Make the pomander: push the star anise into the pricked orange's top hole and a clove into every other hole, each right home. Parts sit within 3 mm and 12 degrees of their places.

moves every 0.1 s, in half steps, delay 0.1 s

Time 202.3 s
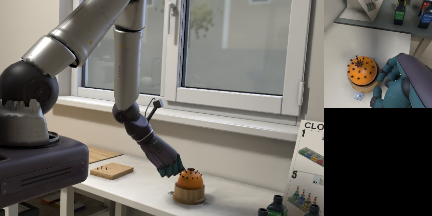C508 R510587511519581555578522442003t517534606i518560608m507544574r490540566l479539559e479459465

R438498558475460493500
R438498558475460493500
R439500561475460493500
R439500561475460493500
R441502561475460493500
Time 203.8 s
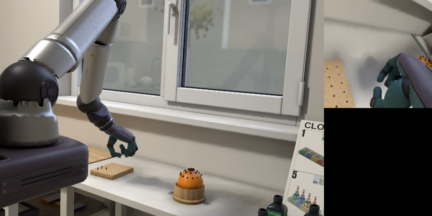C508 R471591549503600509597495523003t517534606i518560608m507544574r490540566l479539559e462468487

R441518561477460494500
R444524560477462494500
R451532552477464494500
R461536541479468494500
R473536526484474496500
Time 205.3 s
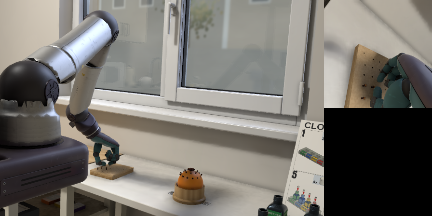C508 R456604564511598486580500559003t517534606i518560608m507544574r490540566l479539559e457485501

R501508498
hold
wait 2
Rt501504501i501495500
hold
Ri501495500
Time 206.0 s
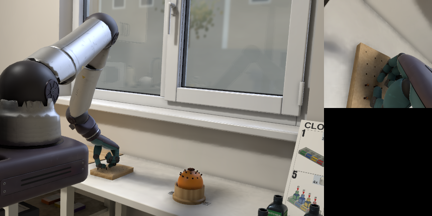C508 R457606564511598486581500559002t517535606i518559608m507544574r490540566l479539559e456486502

Rt500502500i500495500
Ri500496500
Rt500503500
Rt500501498i500498498
Rt501503497i501496497m500500497r500500497l500501498
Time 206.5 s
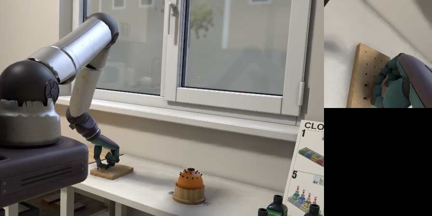C508 R457605564511598486581500559000t518538607i519553609m507544574r490540566l479539559e456486502

Rl501500497
Rt500505498m500500497r500500497
Ri501496498m500500497r500500497l501501498
Rm500500497r500500497l500500498
Rm500500497l500500498
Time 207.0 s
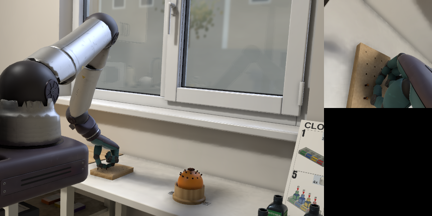C508 R457606564511598486581500559000t518538607i519553608m507544570r490540562l479540556e456486502

Rm500500497r500500497l500500498
hold
R501494498m500500497r500501498l500501498
R501486496
R501476496501504503500
R505466493503508503500r500501499l500501499
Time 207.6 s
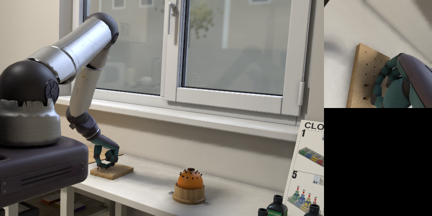C508 R457604564511598486581500559000t518538607i519553608m507544565r490541558l478540552e457485501

R512456485508514507500
R522444474511520510500
R542438456516528514500
R559436439519534518500
R572442426521538518500
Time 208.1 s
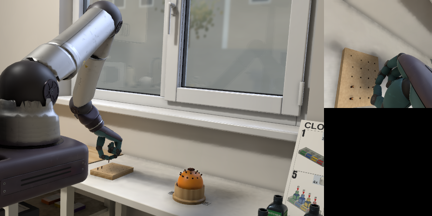C508 R460596561504600491587501550000t518538607i519553608m507544565r490542557l478541552e460477496

R578450420520540520500
R579460418520540520500
R582466417520540520500
R582472415521538518500
R585474414521538518500
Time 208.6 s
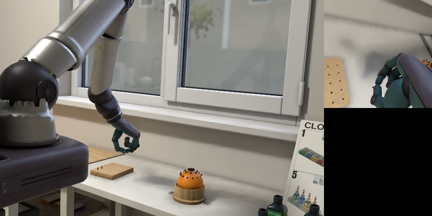C508 R475586546489599508597509524000t518538607i519553608m507544565r490542557l478541552e469463479

R585480414521538518500
R585482414520540520500
R585488414520540520500
R585490414520540520500
R585494414521540518500
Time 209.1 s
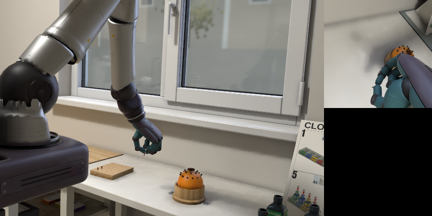C508 R493581529480594528598521498000t518538607i519553608m507544565r490542557l478541552e474455462

R585498414521540518500
R584502416521538518500
R584508416522538521500
R585514419522538521500
R586522423521540518500
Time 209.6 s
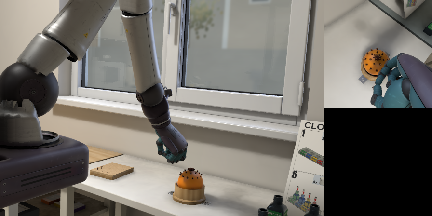C508 R511581512478585548589537475000t518538607i519553608m507544565r490542557l478541552e479452449

R579530437519536518500
R567538457518532515500
R546540481515526512500
R525534501510520508500
R507522509
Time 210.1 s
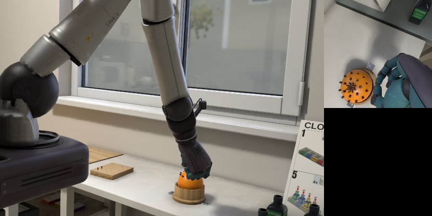C508 R528587501482574564575553460000t518538607i519553608m507544565r490542557l478541552e489458443

hold
hold
R498498499500500500500
hold
hold
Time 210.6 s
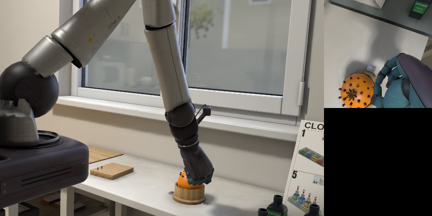C508 R529590502484573567572555457000t518538607i519553608m507544565r490542557l478541552e489460447

Rt501504497r499501500
hold
R499502504
R500504506
R500506511
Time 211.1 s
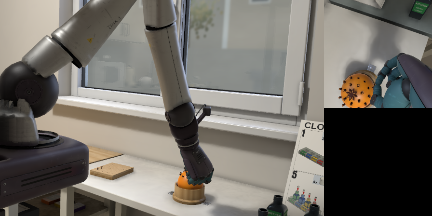C508 R529590502484573567572555457000t518538607i519553608m507544565r490542557l478541552e490460447

R501506509
R499506508
R497506508498502499500e498504518
R497504508497502497500e498504516
R497504508495504496500e501504509
